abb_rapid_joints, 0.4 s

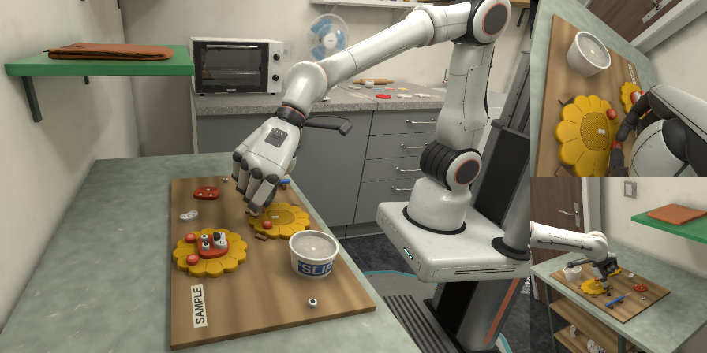R joints -8 1 114 27 42 -93, 598 161 26, 23 -11 -97, 50 87 1, 5, tips 25 47 154, 26 83 157, 9 64 89, -14 61 79, -31 59 72. Torso joints 327. Base. Camera 664 759 391, -11 -90 -43, -99 11 4
MoveAbsJ [-8.3,1.3,113.6,26.7,41.8,-92.6], vmax, fine, tool0;
g_MoveTo 4.7;
Set_thumb [24.6,47.2,154.4];
Set_index [25.9,82.5,156.5];
Set_middle [9.4,63.7,88.7];
Set_ring [-14.2,60.9,79.2];
Set_little [-31.2,59.4,71.9];
Set_torso [326.5];
Set_base [0.0,0.0,0.0];

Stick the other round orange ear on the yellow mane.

MoveAbsJ [-8.3,1.3,113.7,26.8,41.7,-92.7], vmax, fine, tool0;
g_MoveTo 7.9;
Set_thumb [24.3,44.5,154.6];
Set_index [25.7,85.0,156.7];
Set_ring [-14.6,60.6,79.3];
Set_little [-30.5,59.1,72.4];
